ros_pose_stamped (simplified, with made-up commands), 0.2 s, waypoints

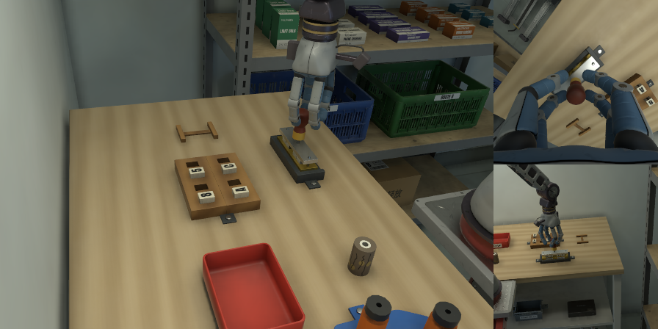R 550 -295 907, -2 4 -100, 68 74 2, 20, tips 19 -18 147, 18 18 146, -18 20 147, -18 -21 147. Base. Camera 913 366 1299, -29 -77 -57, -95 31 6
pose: {position: {x: 0.5495, y: -0.2952, z: 0.9069}, orientation: {x: -0.362, y: -0.932, z: -0.017, w: 0.016}}
gripper: {position: 0.0199}
thumb: {thumb_x: 0.0187, thumb_y: -0.0180, thumb_z: 0.1468}
index: {index_x: 0.0184, index_y: 0.0179, index_z: 0.1464}
middle: {middle_x: -0.0184, middle_y: 0.0205, middle_z: 0.1469}
ring: {ring_x: -0.0184, ring_y: -0.0207, ring_z: 0.1470}
base: {forward: 0.0000, left: 0.0000, turn_left: 0.000}

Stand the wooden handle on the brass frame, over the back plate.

pose: {position: {x: 0.5496, y: -0.2953, z: 0.9025}, orientation: {x: -0.363, y: -0.932, z: -0.017, w: 0.015}}
gripper: {position: 0.0203}
thumb: {thumb_x: 0.0187, thumb_y: -0.0183, thumb_z: 0.1469}
index: {index_x: 0.0184, index_y: 0.0182, index_z: 0.1465}
middle: {middle_x: -0.0184, middle_y: 0.0045, middle_z: 0.1419}
ring: {ring_x: -0.0184, ring_y: -0.0047, ring_z: 0.1410}
base: {forward: 0.0000, left: -0.0001, turn_left: 0.000}
